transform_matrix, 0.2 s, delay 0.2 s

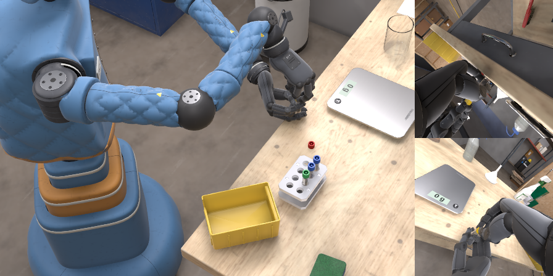R 646 -236 90, 1 0 -100, 59 -81 1, 0, tips 17 41 121, 24 55 123, 6 57 124, -14 43 56. L 659 -236 30, 88 -48 -3, 46 82 33, 0, tips 27 -50 119, 25 -60 123, 6 -33 82, -13 -48 117. Camera 314 -1375 1409, 5 62 -78, 98 -17 -7
right matrix: 0.810 0.586 0.006 0.646 0.586 -0.810 -0.003 -0.236 0.003 0.006 -1.000 0.090; gripper: 0.000; thumb: 0.017 0.041 0.121; index: 0.024 0.055 0.123; middle: 0.006 0.057 0.124; ring: -0.014 0.043 0.056
left matrix: 0.130 0.461 0.878 0.659 0.303 0.825 -0.478 -0.236 -0.944 0.328 -0.032 0.030; gripper: 0.000; thumb: 0.027 -0.050 0.119; index: 0.025 -0.060 0.123; middle: 0.006 -0.033 0.082; ring: -0.013 -0.048 0.117

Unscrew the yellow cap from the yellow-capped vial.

right matrix: 0.810 0.586 0.001 0.644 0.586 -0.810 -0.001 -0.236 0.000 0.002 -1.000 0.080; thumb: 0.018 0.052 0.117; index: 0.024 0.050 0.121; middle: 0.006 0.050 0.121; ring: -0.013 0.043 0.056
left matrix: 0.130 0.461 0.878 0.658 0.305 0.824 -0.478 -0.236 -0.944 0.330 -0.033 0.029; thumb: 0.026 -0.065 0.110; index: 0.024 -0.048 0.118; middle: 0.006 -0.038 0.092; ring: -0.012 -0.039 0.112
